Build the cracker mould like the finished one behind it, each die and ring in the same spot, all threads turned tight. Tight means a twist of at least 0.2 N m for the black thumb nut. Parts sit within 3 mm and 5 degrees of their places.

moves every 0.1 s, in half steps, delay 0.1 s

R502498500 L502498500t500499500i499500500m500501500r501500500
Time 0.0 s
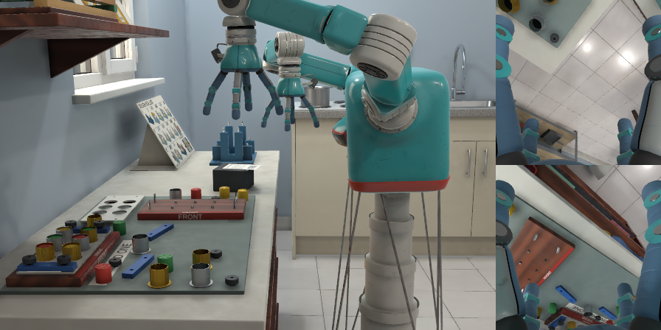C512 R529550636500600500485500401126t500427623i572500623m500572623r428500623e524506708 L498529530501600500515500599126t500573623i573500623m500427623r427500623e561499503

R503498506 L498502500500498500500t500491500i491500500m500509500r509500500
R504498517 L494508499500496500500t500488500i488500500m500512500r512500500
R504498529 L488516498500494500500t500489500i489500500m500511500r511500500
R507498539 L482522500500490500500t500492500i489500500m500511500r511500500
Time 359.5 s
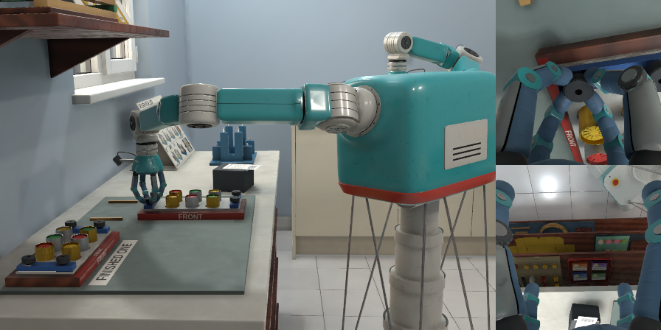C512 R618550708500600499424500435126t500427623i572500623m500572623r428500623e682514738 L430599627500600500475500597020t500517622i517500622m500483622r483500622e473530571

L500496498502620502500t500479488i471500481m500529481r529500481
L500496498500620500500t500478487i470500479m500530479r530500479
L500496498500620500500t500476484i467500475m500533475r533500475
L500496498500622500500t500473482i464500472m500536472r536500472
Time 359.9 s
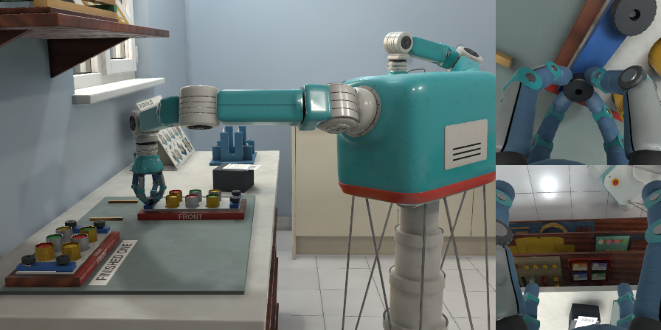C512 R618550708500600499424500435126t500427623i572500623m500572623r428500623e682514738 L430599627500600500550500587020t500517622i516500622m500483622r483500622e473531570

L500496498500616502500
L500496498500464500500m500535472
hold
hold
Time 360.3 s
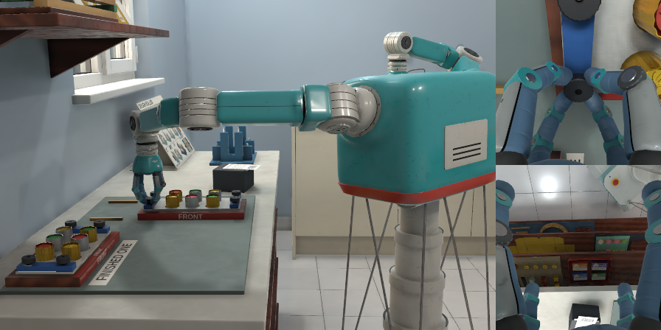C512 R618550708500600500424500435126t500427623i572500623m500572623r428500623e682514738 L430599627500600500559500581019t500517622i516500622m500484622r484500622e473531570

hold
hold
L500496498500516500500
L500496498500534500500
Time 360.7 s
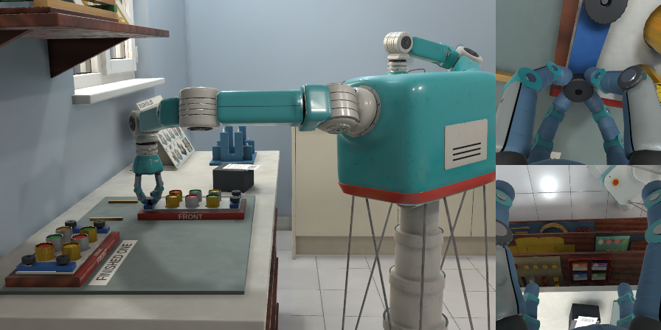C512 R618550708500600500424500435126t500427623i572500623m500572623r428500623e682514738 L430599627500600500559500581019t500517622i516500622m500484622r484500622e473531570

L500496498500542500500
L500496498500542500500
L500496498500542500500
L500496498500542502500
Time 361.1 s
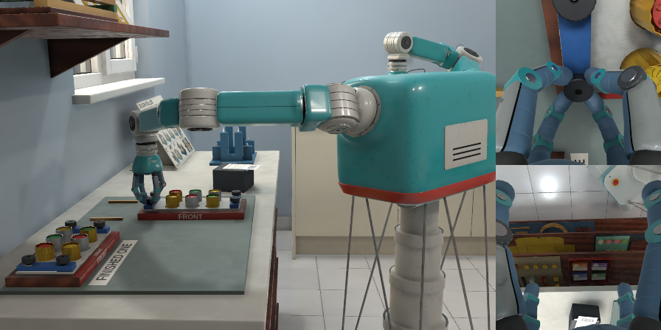C512 R618550708500600499424500435126t500427623i572500623m500572623r428500623e682514738 L430599627500600500582500557019t500517622i516500622m500484622r483500622e473532571

L500496498500532502500
L500496498500520500500
hold
hold
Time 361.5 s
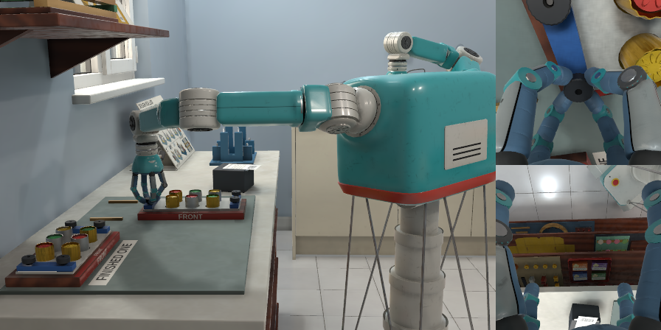C512 R618550708500600499424500435126t500427623i572500623m500572623r428500623e682514738 L430599627500600500588500547020t500517622i517500622m500484622r483500622e473532570

Lt500479487i471501481m500528481r529501481
Lt500492496i489500495m500511495r511500495
Lt500501500i501500500m500499500r499500500
Lt500502500i502500500m500498500r498500500
Lt500503500i503500500m500497500r497500500
Lt500503500i503500500m500497500r497500500
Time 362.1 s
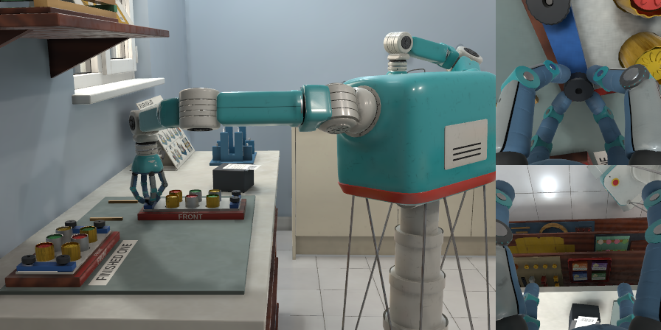C512 R618550708500600500424500435126t500427623i572500623m500572623r428500623e682514738 L430599627500600500589500546026t500520623i519500623m500481622r480500623e473532570

Lt500506500i506500500m500494500r494500500
hold
L502498500t500503500
hold
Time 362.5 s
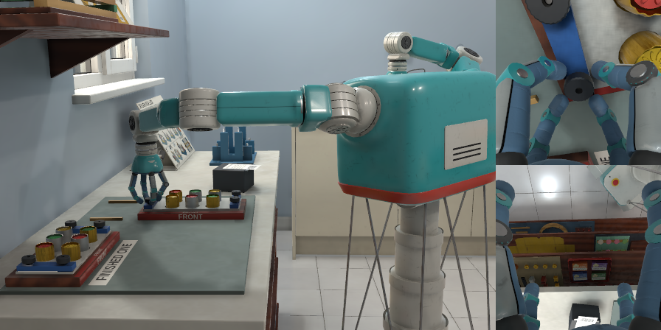C512 R618550708500600500424500435126t500427623i572500623m500572623r428500623e682514738 L430599627500600500589500546036t500526623i525500623m500476622r475500623e473532570

L502496500
L506482499
L512466498502498500500
L533458496500482500500m500499500
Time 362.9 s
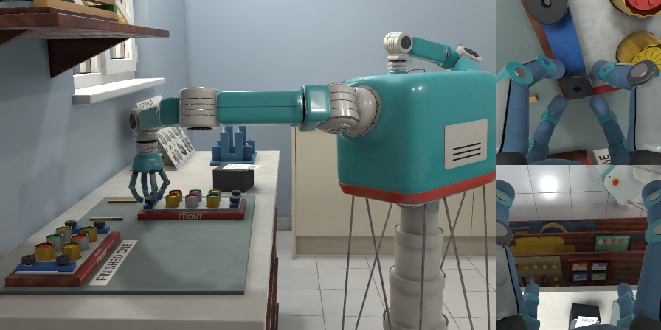C512 R618550708500600499424500435126t500427623i572500623m500572623r428500623e682514738 L431596626500600500588500547037t500526623i525500623m500475622r475500623e473530569

L557460497500462500500
L579474496500434500500
L591488496500412500500
L596496494500400498500e511476465
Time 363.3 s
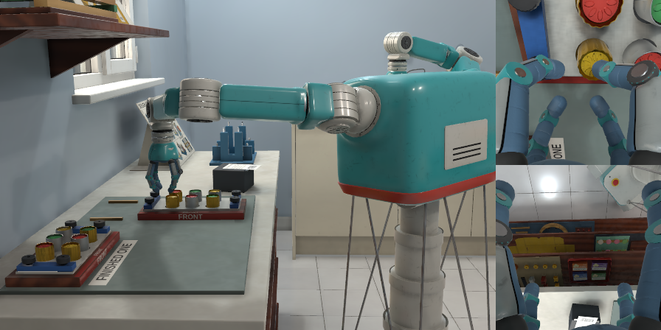C512 R618550708500600499424500435126t500427623i572500623m500572623r428500623e682514738 L447591626499600500559501580038t500526623i525500623m500474622r475500623e475525561

L596496494500398498500e510478473
L597496496500398498500e509480477
L597498496500398500500e506490483
L591498496500398500500e505490489
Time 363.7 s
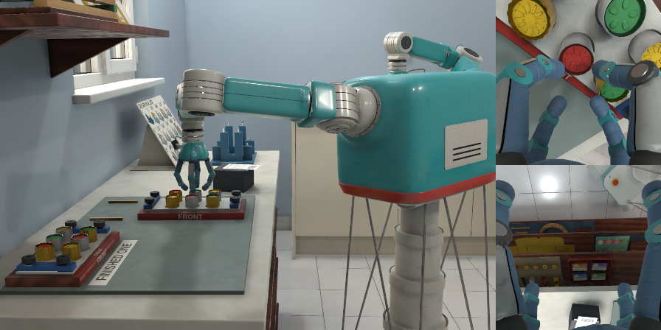C512 R618550708500600500424500435126t500427623i572500623m500572623r428500623e682514738 L470591625499600500480500598038t500526623i525500623m500474623r475500623e477521555

L587500495500398498500e503494492
L577500496500394498500
L567500496500394498500
L551504496500410498500
